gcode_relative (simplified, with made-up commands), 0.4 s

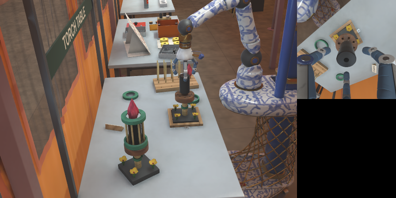R 442 128 272, 1 -1 -100, 90 44 0, 91, tips 0 -53 147, 46 27 147, -46 27 147. Base. Camera 618 1647 985, 1 -87 -49, -100 2 -6

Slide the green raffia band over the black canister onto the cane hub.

G91 G1 X-39.2 Y-38.9 Z8.8 A0.0 B0.0 C0.0 S142.1
M100 (thumb) 0.0 -20.3 -0.7
M100 (index) 17.2 9.6 -0.6
M100 (middle) -17.4 10.0 -0.4
